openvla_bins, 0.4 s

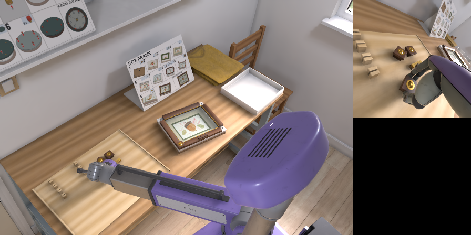R -322 273 1569, -6 68 73, 25 -70 67, 33, tips 15 22 122, 24 70 123, 6 71 123, -8 30 75, -17 31 67. Base. Camera 1390, 6 -68 -73

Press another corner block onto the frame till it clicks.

133 85 107 127 124 125 49 128 129 128 128 127 128 128 126 128 128 127 124 129 127 123 128 128 128
